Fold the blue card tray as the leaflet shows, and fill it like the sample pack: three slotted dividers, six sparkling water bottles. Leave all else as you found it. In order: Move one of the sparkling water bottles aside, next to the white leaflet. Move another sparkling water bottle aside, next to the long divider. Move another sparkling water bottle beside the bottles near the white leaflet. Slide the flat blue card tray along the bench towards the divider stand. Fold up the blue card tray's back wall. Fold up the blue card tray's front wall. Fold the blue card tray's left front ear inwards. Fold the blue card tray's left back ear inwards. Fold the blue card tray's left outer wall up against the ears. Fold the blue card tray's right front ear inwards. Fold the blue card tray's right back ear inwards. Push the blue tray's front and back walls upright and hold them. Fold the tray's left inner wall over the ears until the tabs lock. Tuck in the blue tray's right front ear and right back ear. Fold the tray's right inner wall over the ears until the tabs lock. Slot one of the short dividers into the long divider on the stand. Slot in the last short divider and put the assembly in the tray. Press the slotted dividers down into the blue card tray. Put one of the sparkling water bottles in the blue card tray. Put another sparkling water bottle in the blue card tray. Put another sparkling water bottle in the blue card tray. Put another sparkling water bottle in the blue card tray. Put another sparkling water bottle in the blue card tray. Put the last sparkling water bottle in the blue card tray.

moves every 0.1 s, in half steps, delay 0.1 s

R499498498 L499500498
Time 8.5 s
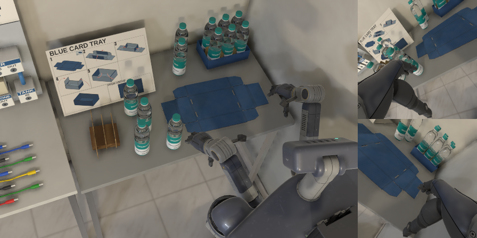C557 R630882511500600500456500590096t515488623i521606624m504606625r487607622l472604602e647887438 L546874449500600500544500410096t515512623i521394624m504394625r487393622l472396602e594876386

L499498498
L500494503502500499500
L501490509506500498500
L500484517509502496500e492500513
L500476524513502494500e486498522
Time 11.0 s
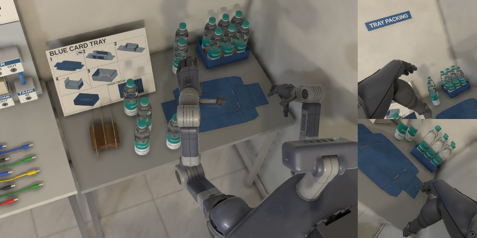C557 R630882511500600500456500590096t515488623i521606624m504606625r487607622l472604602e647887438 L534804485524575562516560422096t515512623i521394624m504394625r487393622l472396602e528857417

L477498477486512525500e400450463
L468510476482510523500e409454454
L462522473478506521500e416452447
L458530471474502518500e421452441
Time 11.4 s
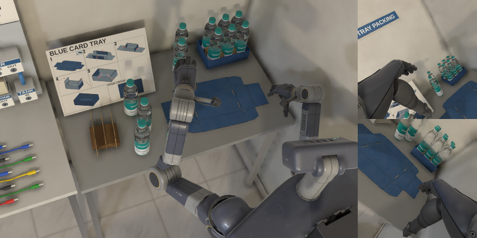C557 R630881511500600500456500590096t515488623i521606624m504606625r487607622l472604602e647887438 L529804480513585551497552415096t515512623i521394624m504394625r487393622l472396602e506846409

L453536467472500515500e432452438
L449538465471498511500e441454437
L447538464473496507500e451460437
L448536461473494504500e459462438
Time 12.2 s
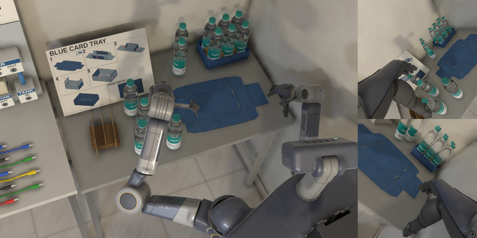C557 R630881511500600500456500590096t515488623i521606624m504606625r487607622l472604602e647887438 L506821464499599512497512401096t515512623i521394624m504394625r487393622l472396602e483828382

L473518472486494500500e489478466
L479512478490494500500e493484476
L487506485494496499500e496490483
L494504492
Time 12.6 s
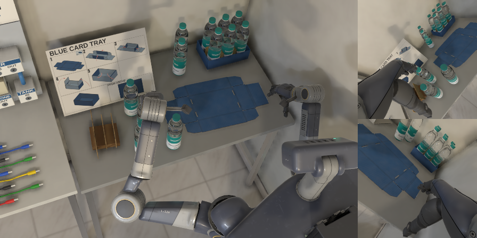C557 R630881511500600500456500590096t515488623i521606624m504606625r487607622l472604602e647886438 L500825457500600501502501400096t515512623i521394624m504394625r487393622l472396602e480824374

L500500497
hold
hold
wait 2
L502496496
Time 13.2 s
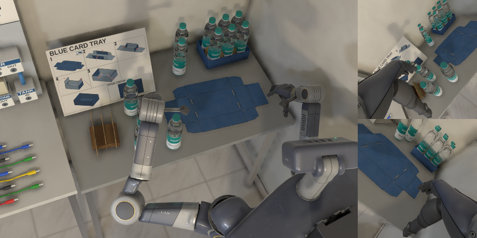C557 R630881511500600500456500590096t515488623i521606624m504606625r487607622l472604602e647886438 L499826456500600500502500400096t515512623i521394624m504394625r487393622l472396602e480823373

hold
L503498498
hold
hold
hold
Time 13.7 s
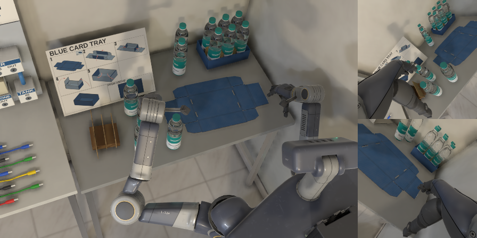C557 R630881511500600500456500590096t515488623i521606624m504606625r487607622l472604602e647886438 L499825456500600500502500400096t515512623i521394624m504394625r487393622l472396602e480823373

hold
Ri501500500m501500500r500484501l500495502
Ri502500500r500456492l502471507
Ri502500500m502500500r502438465l506442491
Rr503454448l507442463
Rr502480458l505469455
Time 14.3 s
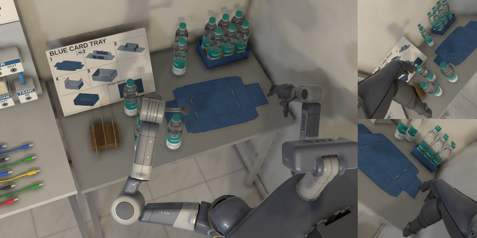C557 R630881511500600500456500590096t515488623i523605624m505606625r488560611l474571608e647886438 L499825456500600500502500400096t515512623i521394624m504394625r487393622l472396602e480823373

Rr501497481l501494468
hold
Rr500500498l500500496
R494500495r500501497l500500498
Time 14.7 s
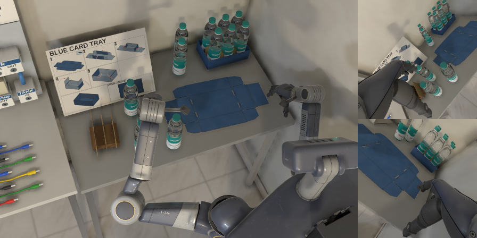C557 R630881511500600500456500590096t515488623i523606624m506606625r490539570l479539562e647886438 L499825456500600500502500400096t515512623i521394624m504394625r487393622l472396602e480823373

R480500489r500500498
R465498481r500500498
R453498475r500500499
R446498472
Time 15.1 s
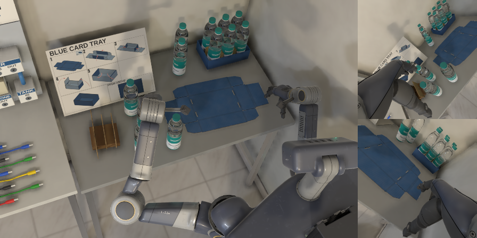C557 R625881509500600500456500590096t515488623i523606624m506606625r490540567l478539560e646887437 L499825456500600500502500400096t515512623i521394624m504394625r487393622l472396602e480823373

R446500472
R457500477
R470498485
R484498492
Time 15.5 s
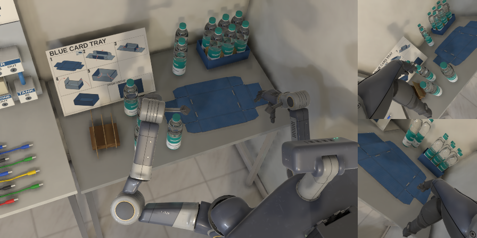C557 R614882503500600500456500590096t515488623i523606624m506606625r490540566l478539560e643888434 L499825456500600500502500400096t515512623i521394624m504394625r487393622l472396602e480823373

hold
hold
hold
hold
R503500498
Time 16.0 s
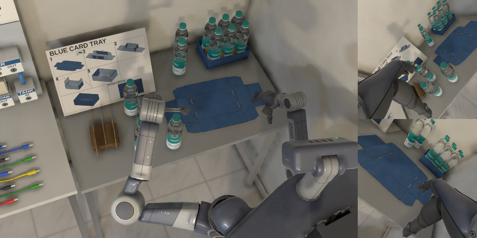C557 R611881502500600500456500590096t515488623i523606624m506606625r490540566l478539560e642888434 L499825456500600500502500400096t515512623i521394624m504394625r487393622l472396602e480823373

hold
R503498498
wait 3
B504502502
B513507505
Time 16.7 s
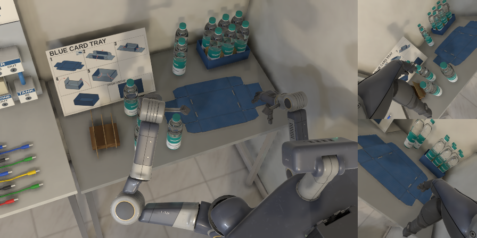C557 R612881502500600500456500590096t515488623i523606624m506606625r490540566l478539560e642888433 L499825456500600500502500400096t515512623i521394624m504394625r487393622l472396602e480823373

R498500501 B523512509
B533518512
B541522515
B547525518
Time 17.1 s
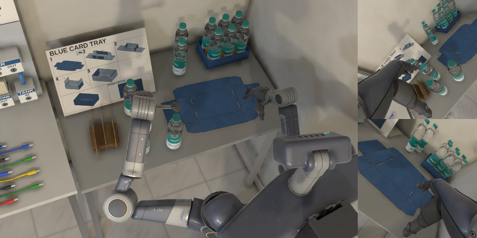C557 R600881508500600500453500589096t515488623i523606624m506606625r490540566l478539560e632888441 L489825459499600500505500400096t515512623i521394624m504394625r487393622l472396602e471823376

B550527519
B551528520
B550528520
B547526519
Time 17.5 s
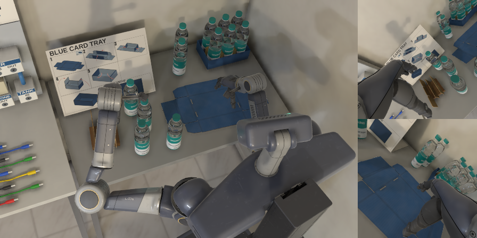C557 R570881522500600500448500586096t515488623i523606624m506606625r490540566l478539560e607888456 L462825467500600500511500401096t515512623i521394624m504394625r487393622l472396602e450823382

B543523516
B537519514
B528515511
B518510507
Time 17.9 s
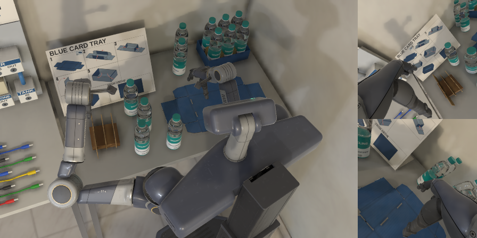C557 R543881532500600500444500583096t515488623i523606624m506606625r490540566l478539560e584888468 L438826471500600500516500401096t515512623i521394624m504394625r487393622l472396602e431823386

B508504503
hold
hold
hold
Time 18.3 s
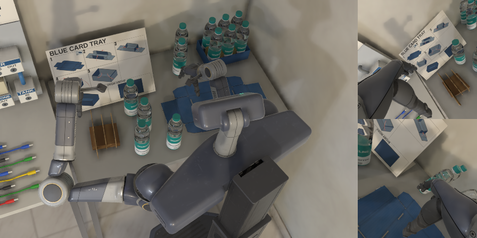C557 R537881534500600500443500582096t515488623i523606624m506606625r490540566l478539560e578888471 L433825472500600500517500401096t515512623i521394624m504394625r487393622l472396602e426823387

hold
hold
hold
hold
